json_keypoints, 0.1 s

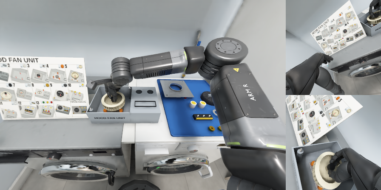R 531 -21 90, -1 0 -100, 95 32 -1, 19, tips 15 30 124, 24 64 125, 6 63 125, -10 42 57, -22 42 51. L 332 422 204, 0 0 -100, -100 9 0, 96, tips 15 12 123, 21 -106 124, 4 -106 125, -13 -107 122, -28 -104 102. Base. Head -20 35. Camera 141 -28 446, 69 -28 -67, -34 -94 5
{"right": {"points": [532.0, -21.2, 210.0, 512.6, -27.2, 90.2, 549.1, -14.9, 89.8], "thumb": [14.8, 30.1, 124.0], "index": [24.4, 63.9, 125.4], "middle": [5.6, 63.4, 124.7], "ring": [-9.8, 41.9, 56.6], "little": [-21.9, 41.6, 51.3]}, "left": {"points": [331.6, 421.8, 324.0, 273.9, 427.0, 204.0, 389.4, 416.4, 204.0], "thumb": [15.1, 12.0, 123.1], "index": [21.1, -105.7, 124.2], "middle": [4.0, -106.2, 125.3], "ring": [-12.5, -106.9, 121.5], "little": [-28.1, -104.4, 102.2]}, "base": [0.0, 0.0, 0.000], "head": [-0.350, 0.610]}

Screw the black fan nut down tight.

{"right": {"points": [531.3, -20.0, 210.6, 519.3, -17.8, 90.6, 542.7, -22.3, 90.5], "thumb": [16.7, 39.4, 121.7], "index": [22.9, 57.5, 123.5], "middle": [6.0, 59.6, 123.2], "ring": [-9.9, 42.3, 56.2], "little": [-21.5, 41.5, 51.2]}, "left": {"points": [331.5, 421.7, 324.0, 273.8, 426.9, 203.9, 389.3, 416.3, 204.0]}, "base": [0.0, -0.1, 0.000]}
